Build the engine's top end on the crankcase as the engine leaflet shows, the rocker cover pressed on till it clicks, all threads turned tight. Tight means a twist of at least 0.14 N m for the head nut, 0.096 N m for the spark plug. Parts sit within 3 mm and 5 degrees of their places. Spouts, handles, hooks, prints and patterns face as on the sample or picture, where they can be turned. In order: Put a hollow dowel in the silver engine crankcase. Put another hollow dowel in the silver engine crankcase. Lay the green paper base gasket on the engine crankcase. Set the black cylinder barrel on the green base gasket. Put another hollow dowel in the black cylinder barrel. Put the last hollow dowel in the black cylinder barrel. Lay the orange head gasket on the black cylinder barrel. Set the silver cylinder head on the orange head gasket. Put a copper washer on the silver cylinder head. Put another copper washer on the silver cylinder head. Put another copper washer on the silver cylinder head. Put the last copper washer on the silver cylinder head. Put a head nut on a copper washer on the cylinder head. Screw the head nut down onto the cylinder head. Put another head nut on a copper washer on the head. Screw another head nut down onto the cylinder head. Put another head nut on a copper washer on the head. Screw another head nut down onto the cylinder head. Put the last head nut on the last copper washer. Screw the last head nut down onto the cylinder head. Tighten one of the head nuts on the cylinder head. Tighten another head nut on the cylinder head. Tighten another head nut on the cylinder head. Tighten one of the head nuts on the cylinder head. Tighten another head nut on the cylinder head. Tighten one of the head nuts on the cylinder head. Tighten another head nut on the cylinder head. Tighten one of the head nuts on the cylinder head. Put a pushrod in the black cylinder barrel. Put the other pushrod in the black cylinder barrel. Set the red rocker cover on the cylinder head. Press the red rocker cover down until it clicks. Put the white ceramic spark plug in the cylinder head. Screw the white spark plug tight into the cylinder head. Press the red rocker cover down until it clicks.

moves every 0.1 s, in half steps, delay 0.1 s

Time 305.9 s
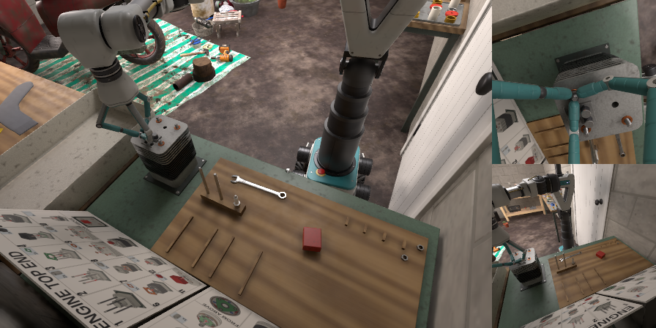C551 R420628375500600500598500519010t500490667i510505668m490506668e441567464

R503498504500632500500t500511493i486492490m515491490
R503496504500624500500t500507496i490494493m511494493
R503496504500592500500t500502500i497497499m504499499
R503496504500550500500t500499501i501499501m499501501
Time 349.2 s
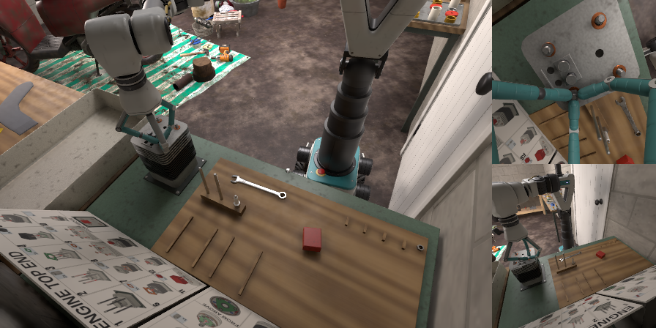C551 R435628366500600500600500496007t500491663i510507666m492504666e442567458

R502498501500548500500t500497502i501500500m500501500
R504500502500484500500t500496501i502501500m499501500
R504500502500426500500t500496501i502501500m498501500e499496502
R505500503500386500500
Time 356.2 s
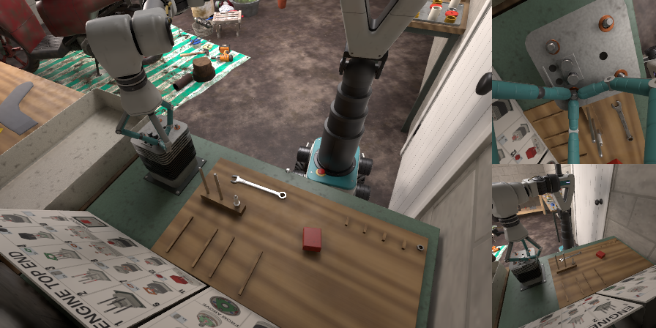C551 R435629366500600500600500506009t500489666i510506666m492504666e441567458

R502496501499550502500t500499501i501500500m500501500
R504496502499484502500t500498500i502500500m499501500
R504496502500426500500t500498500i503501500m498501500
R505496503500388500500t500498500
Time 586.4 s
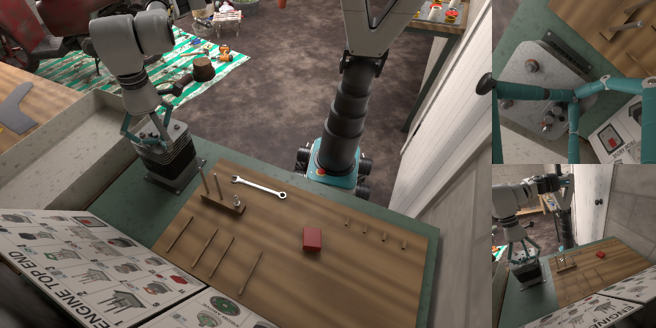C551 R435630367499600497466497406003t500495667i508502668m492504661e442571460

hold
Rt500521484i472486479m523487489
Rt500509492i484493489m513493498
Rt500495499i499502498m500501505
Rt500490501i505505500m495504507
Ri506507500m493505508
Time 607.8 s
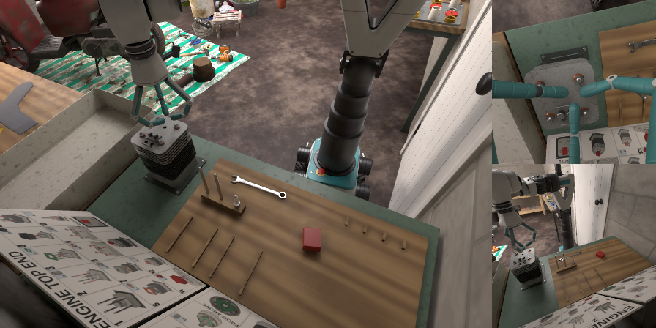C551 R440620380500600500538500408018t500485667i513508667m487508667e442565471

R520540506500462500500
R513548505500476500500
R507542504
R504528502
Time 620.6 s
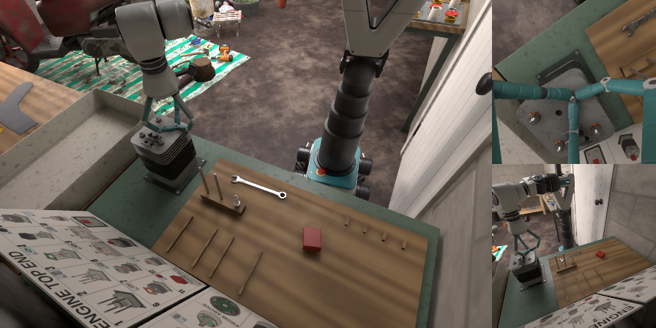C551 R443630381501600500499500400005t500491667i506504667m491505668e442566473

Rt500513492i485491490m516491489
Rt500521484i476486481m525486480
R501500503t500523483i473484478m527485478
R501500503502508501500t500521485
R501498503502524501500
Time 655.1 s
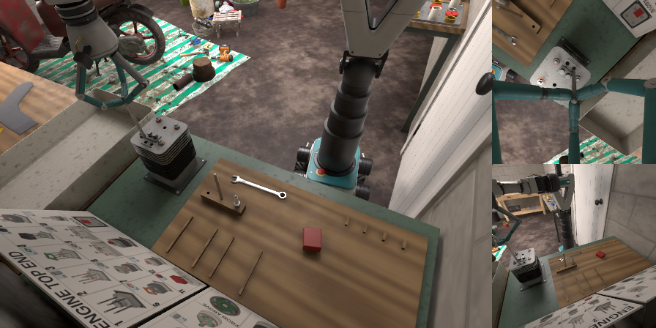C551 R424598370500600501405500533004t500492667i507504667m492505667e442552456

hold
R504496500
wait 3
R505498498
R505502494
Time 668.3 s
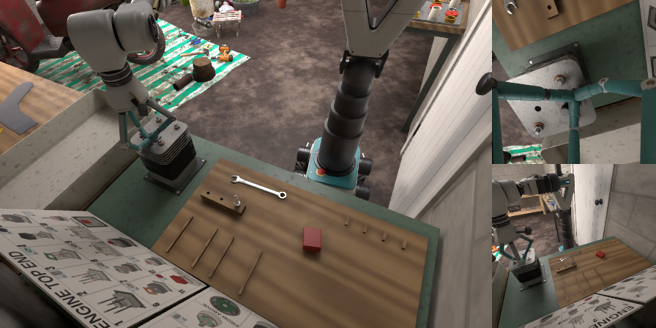C551 R428626367500600500402500481000t500496666i505503667m496503667e441560459

Rt500490501i507505501m491505502
Rt500494501i506504501m493504502
Rm497501501
R502492501
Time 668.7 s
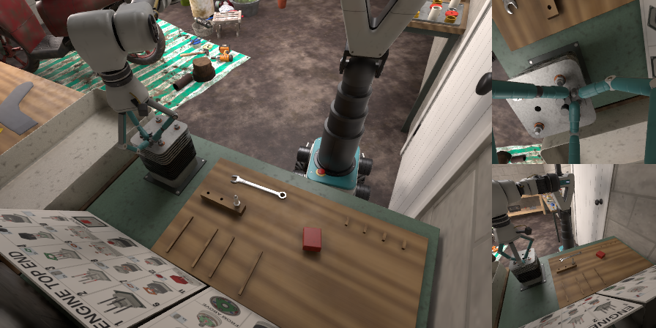C551 R428626367500600500402500481016t500486667i512507668m488508668e441560459

R502482501
R502472501i499499500
R504466502t500501501m501499500
R504470502
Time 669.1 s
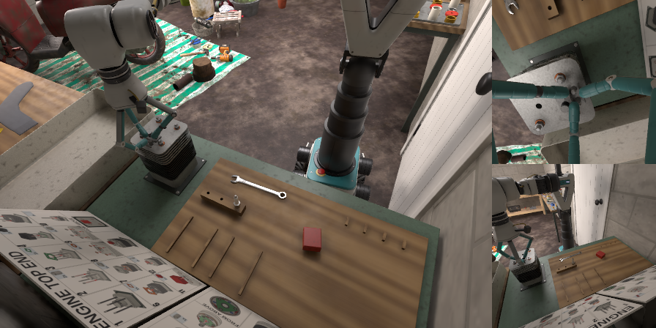C551 R428624367500600500402500481016t500486667i512507668m488508668e441560458

R504478500m501499499
hold
hold
hold
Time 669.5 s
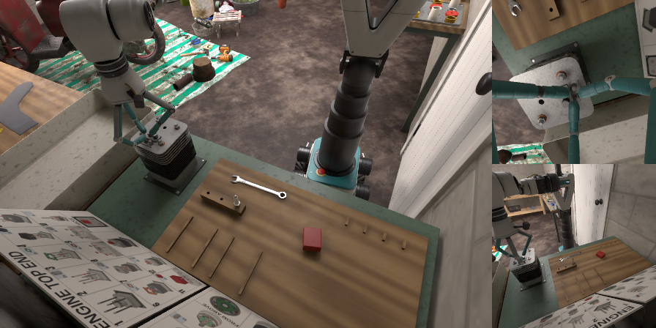C551 R428621367500600500402500481014t500487668i512507667m489506667e441559458

hold
R506480501
R513466496t500497499i502501500m497502500
R544468480500498500500t500492499i507504500m493504500
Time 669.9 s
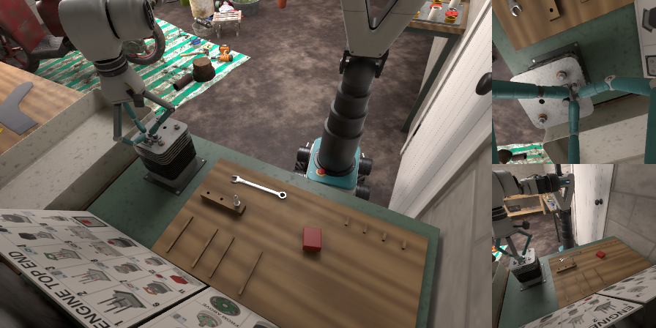C551 R429620367500600500402500481014t500487668i512507667m489507667e441559458

R578484464500496500500t500487500i512507500m488507500
R607504447500494500500t500484507i514508507m486508507
R621518441500494500500t500488508i511506508m489506508
R625524439500494500500e510506433
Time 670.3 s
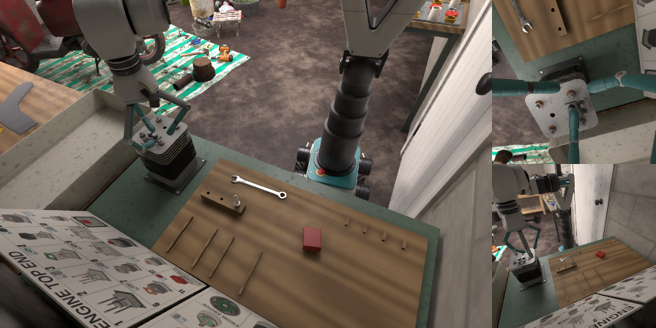C551 R440618361500600500402500479046t500470672i525515672m475515671e442559453

R627526438500494500500e512506434
R627528438500494500500
R627532438498494499500
R625536439498494499500
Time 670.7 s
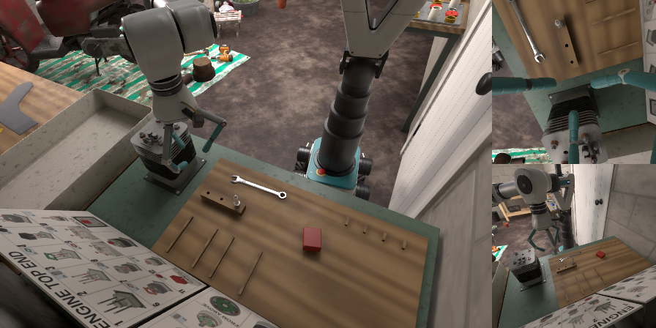C551 R460623350499600500403499476054t500466675i529516675m471516675e444560442

R624540441498494499500
R623542442500492500500e533518416
R623546442
R621548441500494500500
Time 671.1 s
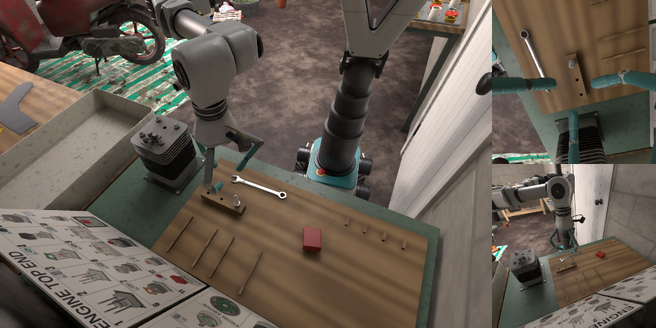C551 R480629340499600500404499472054t500466675i529516675m471516675e448563428

R620552443498494499500
R618556442498494499500
R618558442498492499500e557530417
R616560441
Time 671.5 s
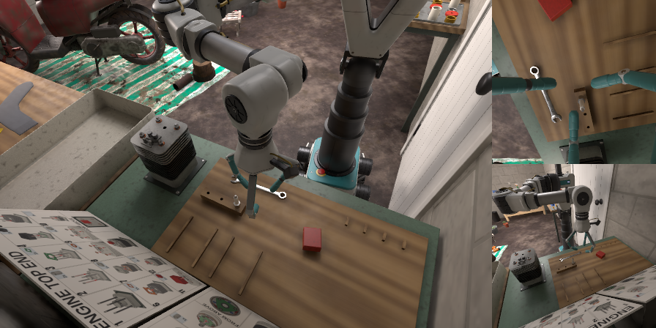C551 R499638330500600500405500469054t500466675i529516675m471516675e455567413

R617560444500494500500
R615558445500494500500
R611556447498494499500
R590546457498494499500
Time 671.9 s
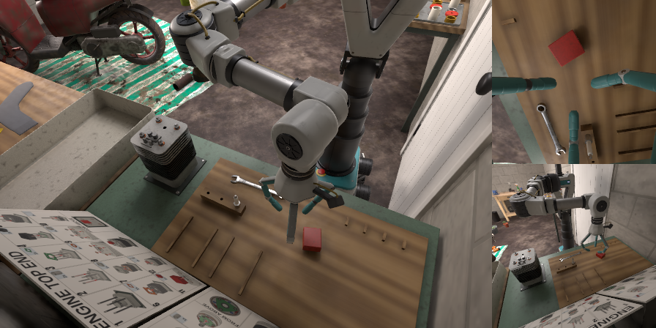C551 R517648321500600501406500465054t500466675i529516675m471516675e467572399

R569534468e548518460
R541518483
hold
R508500497
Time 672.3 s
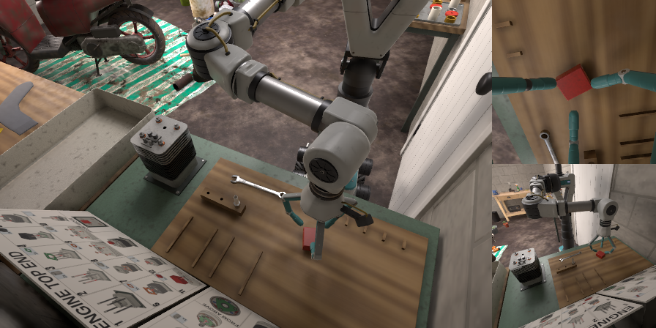C551 R528654315500600500407500463054t500466675i529516675m471516675e476576391

hold
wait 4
R501498503
hold
hold
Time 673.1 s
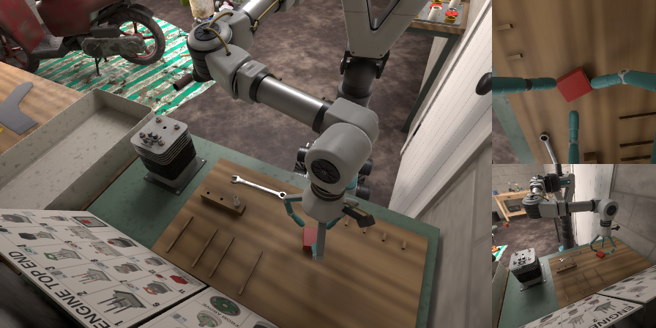C551 R528654315500600500407500463054t500466675i529516675m471516675e476576391

R501498503
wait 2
R502514501
R503530499
R503548499500498500500
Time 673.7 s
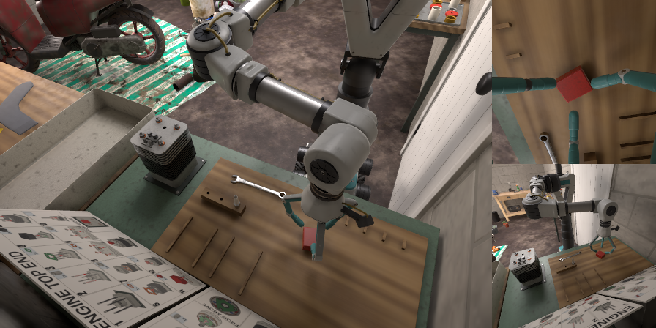C551 R528655315500600500407500463054t500466675i529516675m471516675e476576391

R503554499
R502548501
R502534501
R502518501
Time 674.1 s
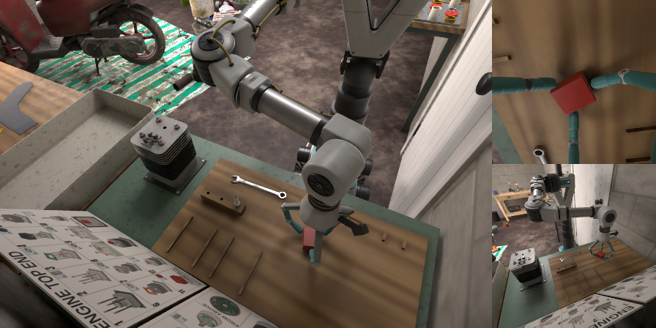C551 R528664315500600500407500463054t500466675i529516675m471516675e477580391

hold
hold
Rt500503492i498499492m503499492
Rt500505492i496498492m504498492
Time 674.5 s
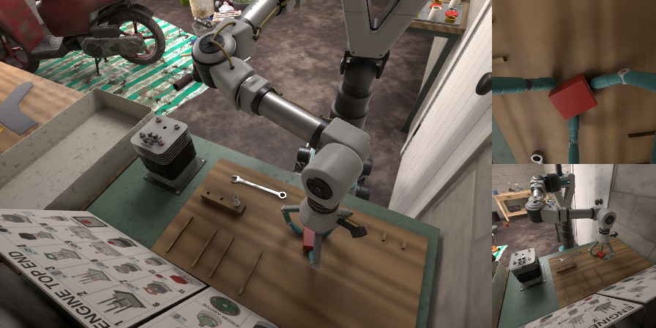C551 R528666315500600500407500462054t500466675i529516675m471516675e477582391

Rt500505494i496498494m504498494
R502498501t500501500i500500501m500499500
Rt500502500i497498500m503498500
Rt500505498i494496498m507496498
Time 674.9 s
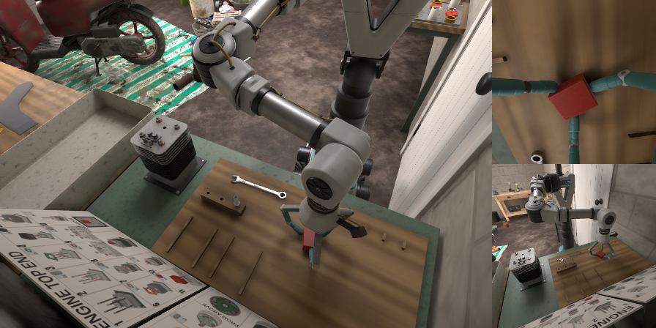C551 R528666315500600500407500462048t500470668i526515669m474516669e477582391

Rt500507498i492496497m508495497
hold
Ri494497498
Rt500505498
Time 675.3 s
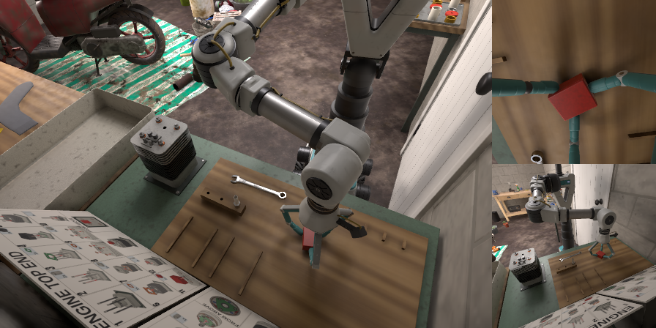C551 R528666315500600500407500462045t500471668i524514668m475515669e477582391

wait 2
R502488501
R502476501
R498450504
R491430509e482460504
R462420525500504500500e460456524
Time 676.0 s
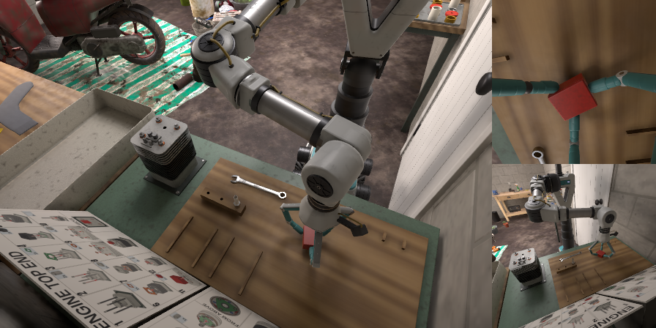C551 R528663315500600500407500462045t500471668i524514668m475515669e477581391

R428422543500508500500
R400432558500512500500
R384440566500512500500
R381446569502512501500
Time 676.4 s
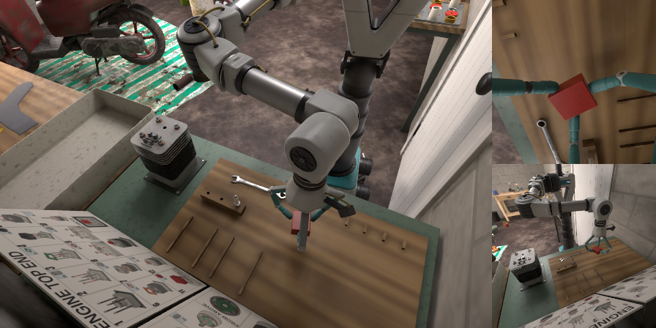C551 R518651320500600499406500466045t500471668i524514668m475515669e468574398

R381448569502512501500e428468591
R381446569502514501500
R381446569502514501500i493498497m507494497
R381446569502514501500
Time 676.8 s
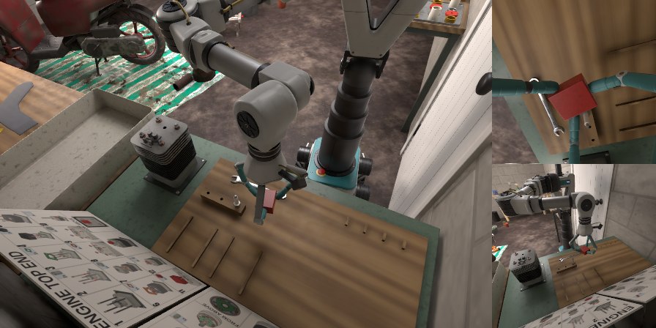C551 R498643331500600499404500472045t500471668i524514668m475515669e456569413

R381446569502512501500
R380446570500512500500
R380446570500512500500e463472596
R380448570502514501500i495497498
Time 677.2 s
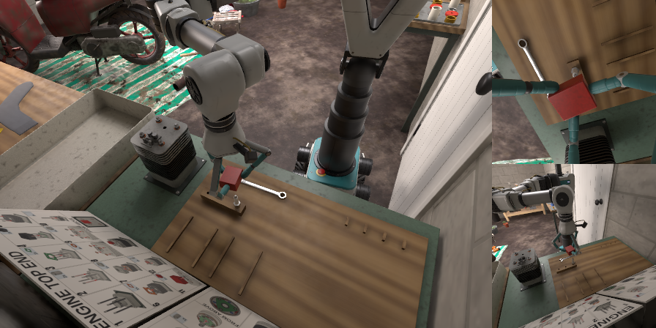C551 R478634342500600499402500480045t500471668i523515668m474515669e448565429

R379446568502514501500
R381446569502514501500
R381446569500512500500
R380446570500512500500
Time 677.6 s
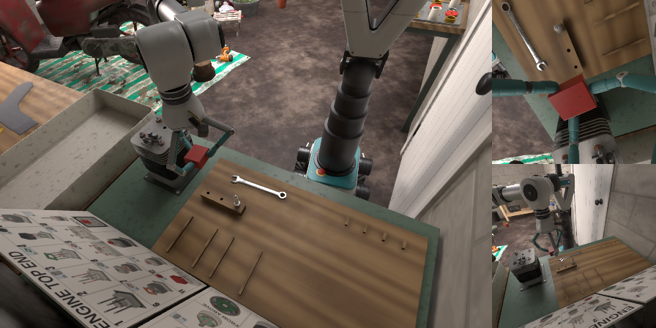C551 R458626353500600500401500487045t500471668i523514668m474515669e443561444

R381448569499514502500
R381454569501514503500e494486563
R388464563502512501500e496484555
R418492550502508501500e498494542
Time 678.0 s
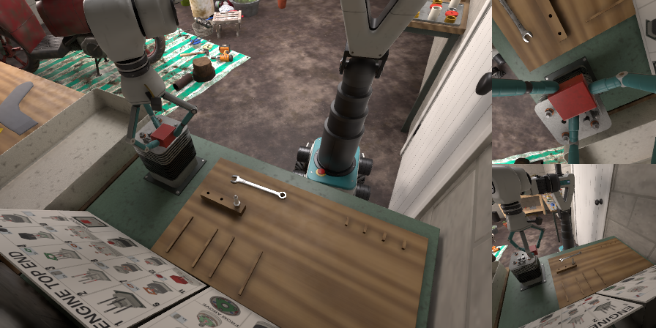C551 R439618364500600499400500494045t500471668i523514668m474515669e441559456

R453518530
R482524513
Ri495496498m509495496
R501504503499502502500
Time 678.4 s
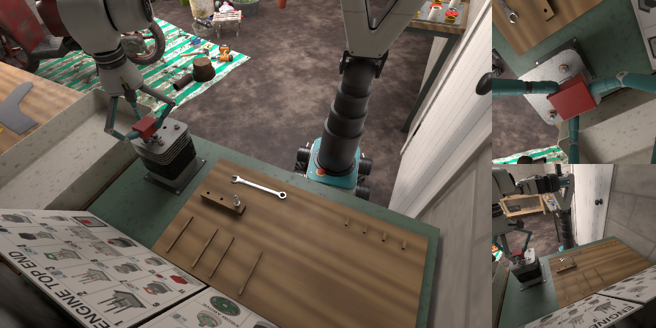C551 R428619371500600500400500498045t500471668i523514668m474515669e441558461

hold
hold
hold
R503502499502498501500
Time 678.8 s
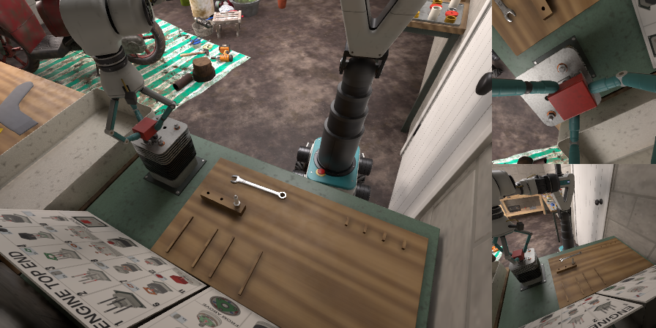C551 R427620371500600500400500499044t500471668i523514668m475515669e441559462

R504508497504496500500
R504514497
R504516497504496500500
R503516499502498501500
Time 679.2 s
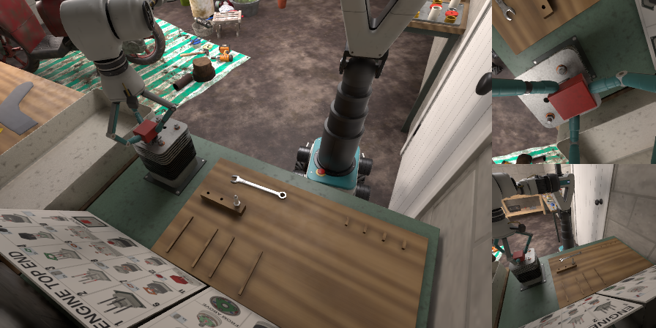C551 R427622370500600502400500497044t500471668i523514668m475515669e441559460

R502514501
R502512501
hold
R504502500
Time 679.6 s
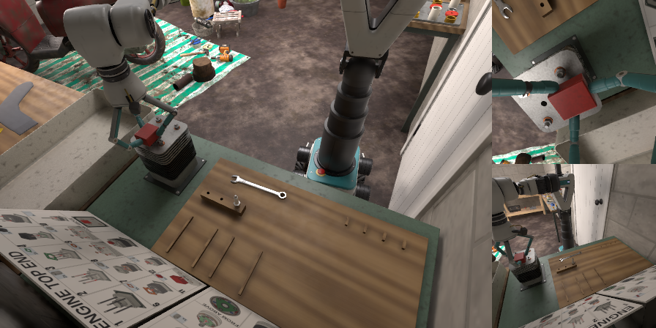C551 R427625370500600502400500496044t500471668i523514668m475515669e441560460

Ri495498499m508494496
R505498503
hold
R503498504
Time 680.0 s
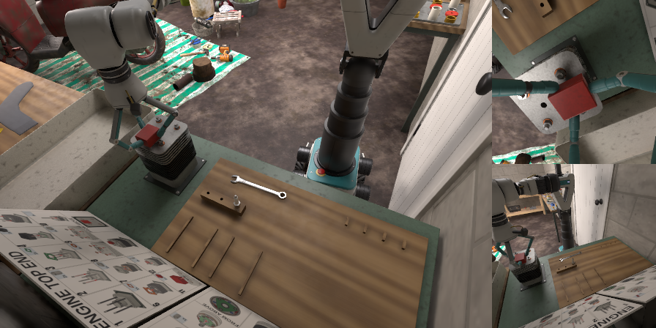C551 R427625370500600502400500496045t500471668i524514668m475515669e441560460

hold
R502500501
hold
R502500501
R502500501
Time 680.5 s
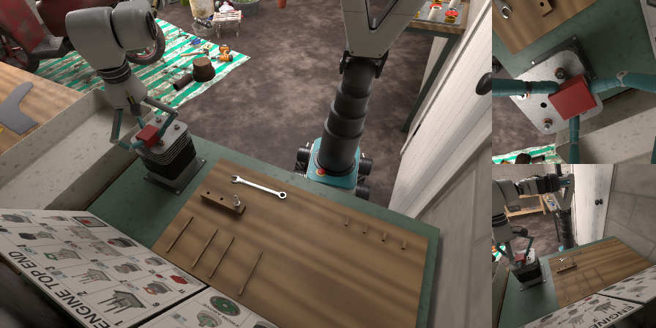C551 R427626370500600502400500496045t500471668i524514669m475515669e441560460

R504500502
Rt500509496i492495495m510494495
Rt500508497i494496496m508494496
Rt500506498i496497498m507494497
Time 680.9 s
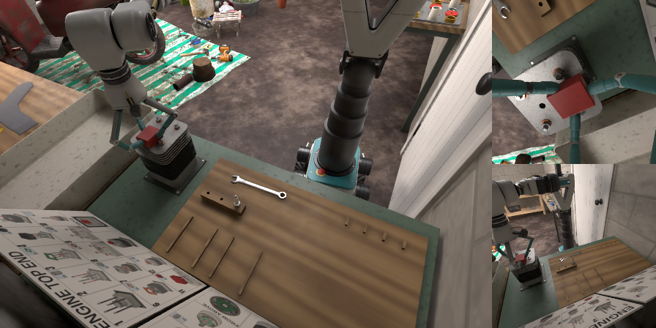C551 R427626370500600502400500496041t500473667i521513667m477516668e441560460

Rt500504499i498498499m506493498
Rt500503499i499498500m505493498
Rt500501499i501500500m502496499
Rt500500499i502501500m499498500
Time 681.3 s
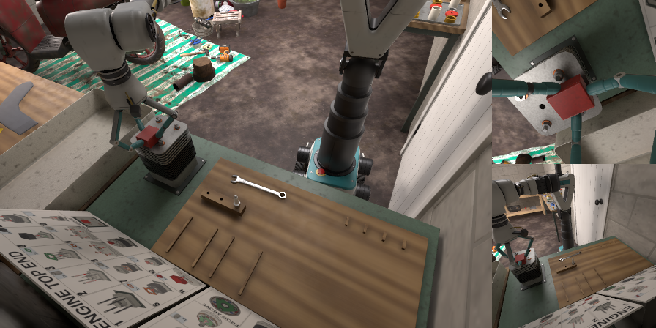C551 R427626370500600502400500497040t500474667i521512667m477517668e441560460

Rt500498500i503502500m497499500
Rt500496501i504502501m496501505
Rt500495507i505503507m495502511
Ri504502507m498500506
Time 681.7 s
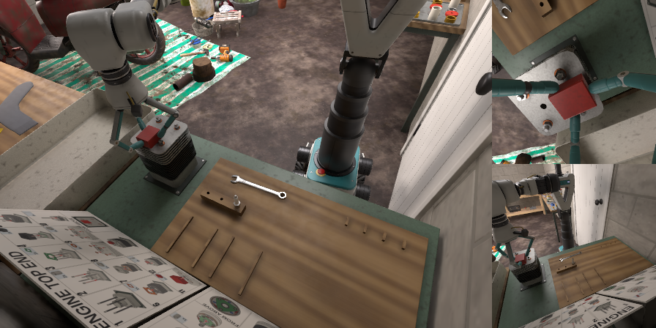C551 R427626370500600502400500496048t500470668i525515667m473518671e441560460

Rm500499500
Rm501498497
R502490501
R504476502498500499500
R503464504496500500500
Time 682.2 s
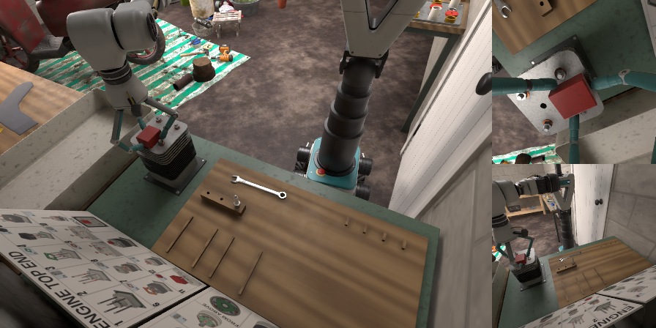C551 R427626370500600502400500496053t500468674i528517674m472517674e441560460

R504456505
R504460505
hold
hold
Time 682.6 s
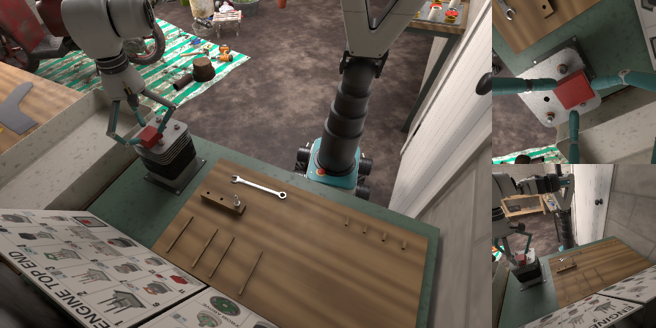C551 R427620371500600500400500496053t500468674i528517674m472516674e441559461

R502494501
hold
hold
Rt500505493i495497493m505497493
Rt500511493i491494493m509494493
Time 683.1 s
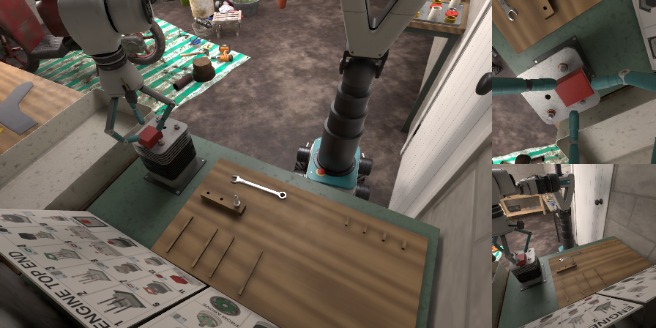C551 R427619371500600500400500496052t500468674i528517674m472516674e441559461

Rt500511495i491494495m509495495
Rt500506499i495497499
Rt500505500i496498500m505498500
Rt500503499i497498499m504498498
